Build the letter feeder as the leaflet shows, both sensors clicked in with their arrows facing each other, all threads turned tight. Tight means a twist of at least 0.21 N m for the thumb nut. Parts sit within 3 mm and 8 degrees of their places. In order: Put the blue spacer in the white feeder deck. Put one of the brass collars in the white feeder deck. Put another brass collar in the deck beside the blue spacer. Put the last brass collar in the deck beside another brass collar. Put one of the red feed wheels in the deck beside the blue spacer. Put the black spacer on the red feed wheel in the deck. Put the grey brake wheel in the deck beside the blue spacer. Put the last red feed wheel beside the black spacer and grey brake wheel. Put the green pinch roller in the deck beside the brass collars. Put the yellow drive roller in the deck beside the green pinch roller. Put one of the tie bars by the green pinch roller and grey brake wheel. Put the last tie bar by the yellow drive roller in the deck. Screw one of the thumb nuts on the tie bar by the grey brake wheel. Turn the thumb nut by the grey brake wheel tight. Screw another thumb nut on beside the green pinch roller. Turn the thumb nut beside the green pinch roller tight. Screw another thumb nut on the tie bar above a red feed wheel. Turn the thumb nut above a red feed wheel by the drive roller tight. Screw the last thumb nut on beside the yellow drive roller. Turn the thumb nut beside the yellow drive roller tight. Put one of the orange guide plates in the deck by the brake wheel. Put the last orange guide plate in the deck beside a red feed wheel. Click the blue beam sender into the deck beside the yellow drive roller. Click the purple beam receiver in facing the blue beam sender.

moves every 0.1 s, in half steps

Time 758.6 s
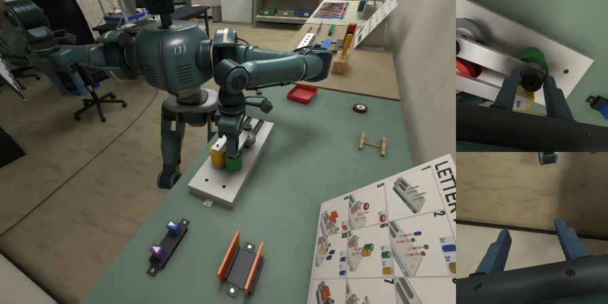C545 R372583404500600501600500491061e314560440 L501611360500600500481500402034e562568402

L500500500500442500500
hold
hold
hold
L500500500500500500486
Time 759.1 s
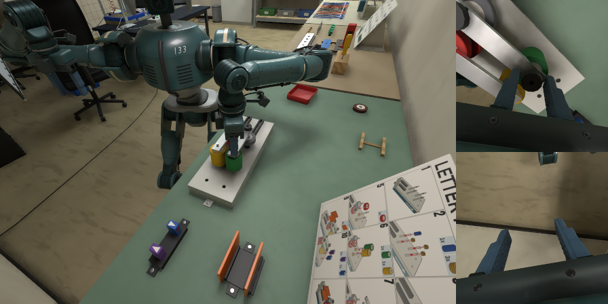C545 R372583404501600501600500491061e314560440 L501611360500600500507500400034e562568402

hold
hold
hold
L500500500500508500500
